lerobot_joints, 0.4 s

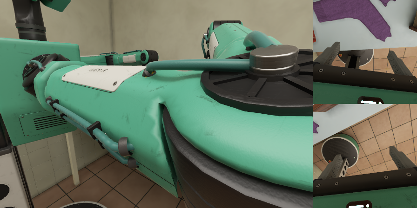R joints 135 87 -114 119 -78 107 -146, 411 -471 313, 0 0 -100, 0 -100 0, 109. L joints 94 11 -84 99 95 -96 89, 497 -65 253, 0 0 -100, 0 -100 0, 110. Torso joints 632. Base. Camera 9 -666 462, 64 70 -31, 75 -66 4
{"right_j1.pos": 135.1, "right_j2.pos": 87.1, "right_j3.pos": -114.5, "right_j4.pos": 119.5, "right_j5.pos": -77.8, "right_j6.pos": 106.7, "right_j7.pos": -146.2, "right_grip.pos": 99, "left_j1.pos": 94.0, "left_j2.pos": 10.7, "left_j3.pos": -83.9, "left_j4.pos": 99.0, "left_j5.pos": 94.9, "left_j6.pos": -96.1, "left_j7.pos": 88.7, "left_grip.pos": 100, "t1.pos": 631.9, "forward.pos": 0.0, "left.pos": 0.0, "turn_left.pos": 0.0}

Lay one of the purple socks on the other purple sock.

{"right_j1.pos": 129.1, "right_j2.pos": 78.2, "right_j3.pos": -115.8, "right_j4.pos": 119.6, "right_j5.pos": -77.0, "right_j6.pos": 97.0, "right_j7.pos": -131.6, "right_grip.pos": 83, "left_j1.pos": 92.2, "left_j2.pos": 16.2, "left_j3.pos": -84.4, "left_j4.pos": 97.0, "left_j5.pos": 93.0, "left_j6.pos": -95.4, "left_j7.pos": 82.6, "left_grip.pos": 83, "t1.pos": 631.9, "forward.pos": 0.0, "left.pos": 0.0, "turn_left.pos": 0.0}
